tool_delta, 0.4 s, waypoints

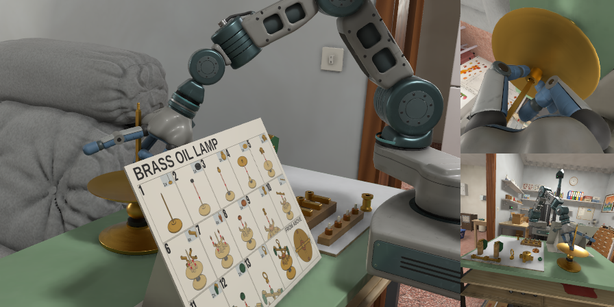R -164 367 1113, -47 87 -12, 43 11 -90, 19, tips 0 -32 158, -23 0 98, 0 6 152, -126 0 136. Base. Camera 498, 1 26 96, 100 -4 0

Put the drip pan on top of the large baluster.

R504501507500500500485t500510496i500500501m500488492r500500500
